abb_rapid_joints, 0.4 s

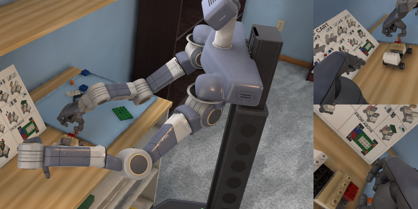R joints -15 53 -43 69 -4 -102 61, 557 31 85, -2 -14 -99, 96 -29 2, 14, tips 18 26 107, 18 67 108, 7 43 69, -10 42 61, -22 40 54. L joints 42 73 -38 33 90 -101 -67, 583 337 170, -11 -34 -94, -50 83 -24, 96, tips 15 12 123, 21 -106 124, 4 -106 125, -13 -107 122, -28 -104 102. Torso joints 487. Base. Camera 258 1388 1098, -1 -85 -53, -99 -5 11
T_ROB_R: MoveAbsJ [-14.8,53.0,-43.4,69.5,-4.3,-101.7,61.2], vmax, fine, tool0;
T_ROB_R: g_MoveTo 13.8;
T_ROB_R: Set_thumb [18.0,26.2,107.1];
T_ROB_R: Set_index [17.7,67.3,108.2];
T_ROB_R: Set_middle [6.5,42.8,69.2];
T_ROB_R: Set_ring [-9.9,41.6,60.7];
T_ROB_R: Set_little [-21.5,40.0,54.4];
T_ROB_L: MoveAbsJ [41.7,73.4,-37.6,33.1,90.3,-101.2,-67.1], vmax, fine, tool0;
T_ROB_L: g_MoveTo 96.0;
T_ROB_L: Set_thumb [15.1,12.0,123.1];
T_ROB_L: Set_index [21.1,-105.7,124.2];
T_ROB_L: Set_middle [4.0,-106.2,125.3];
T_ROB_L: Set_ring [-12.5,-106.9,121.5];
T_ROB_L: Set_little [-28.1,-104.4,102.2];
Set_torso [487.4];
Set_base [0.0,0.0,0.0];

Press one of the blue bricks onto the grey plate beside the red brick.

T_ROB_R: MoveAbsJ [4.2,44.8,-47.2,85.4,0.7,-93.4,40.5], vmax, fine, tool0;
T_ROB_R: g_MoveTo 13.6;
T_ROB_R: Set_thumb [17.0,27.2,106.2];
T_ROB_R: Set_index [16.9,66.8,108.2];
T_ROB_R: Set_middle [6.5,43.7,73.8];
T_ROB_R: Set_ring [-9.8,40.6,65.8];
T_ROB_R: Set_little [-20.9,38.9,59.5];
T_ROB_L: MoveAbsJ [41.7,73.3,-37.6,33.0,90.3,-101.2,-67.2], vmax, fine, tool0;
